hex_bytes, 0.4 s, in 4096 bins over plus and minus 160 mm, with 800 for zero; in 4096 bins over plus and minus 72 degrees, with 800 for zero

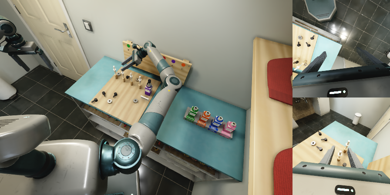R -153 709 773, -76 64 -4, -5 0 100, 54. L -636 587 602, 0 100 0, -99 0 -11, 128. Base. Camera 894, 3 82 57, 100 -4 0

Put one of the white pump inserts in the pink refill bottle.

6BE7F88FE80080080094C800800800800800800000800800800
